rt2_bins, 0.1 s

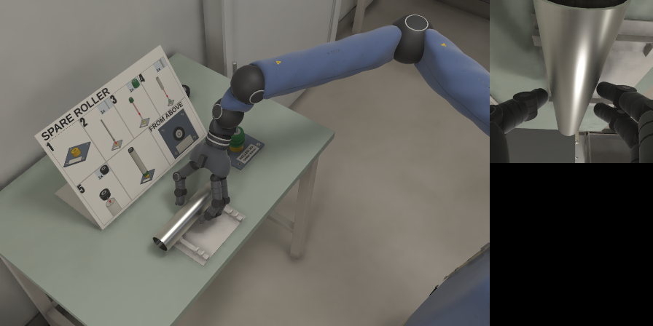R 680 397 50, -22 56 -80, -93 -36 1, 62, tips 0 -42 176, 15 42 178, -15 42 177. Base. Camera -37 702 1170, 53 -34 -77, -54 -84 0

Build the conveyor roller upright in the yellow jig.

0 128 128 128 128 128 128 174 128 128 128 128 128 128 128 128 128 128 128 128
